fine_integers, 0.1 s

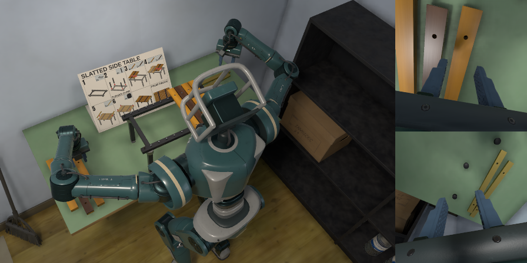R 422 -407 273, 1 0 -100, 82 58 0, 42. L 486 362 75, -1 0 -100, -11 -99 0, 42. Base. Camera -384 540 1416, 41 -42 -81, -64 -77 7
42184,-40733,27316,14428,27813,-13,4243,48574,36203,7472,31364,-1735,-166,4194,0,0,0

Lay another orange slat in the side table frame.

42194,-40730,27321,14428,27813,-11,4243,48422,36215,7156,31361,-1735,-164,4194,-5,-4,0
